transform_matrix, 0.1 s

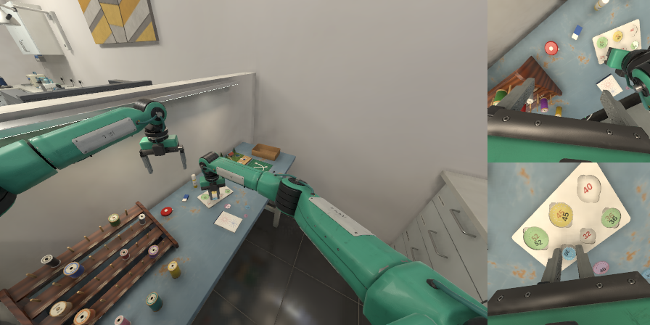R 744 -21 27, 0 0 -100, 1 -100 0, 23. L 698 136 262, 0 0 -100, 0 -100 0, 110. Camera 144 -21 614, 81 -20 -55, -24 -97 0
right matrix: 1.000 0.006 0.002 0.744 0.006 -1.000 -0.003 -0.021 0.001 0.003 -1.000 0.027; gripper: 0.023
left matrix: 1.000 0.000 -0.002 0.698 0.000 -1.000 0.001 0.136 -0.002 -0.001 -1.000 0.262; gripper: 0.110

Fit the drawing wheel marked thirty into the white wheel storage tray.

right matrix: 1.000 0.006 0.002 0.745 0.006 -1.000 -0.003 -0.021 0.002 0.003 -1.000 0.022; gripper: 0.021
left matrix: 1.000 0.000 -0.001 0.698 0.000 -1.000 0.001 0.136 -0.001 -0.001 -1.000 0.262
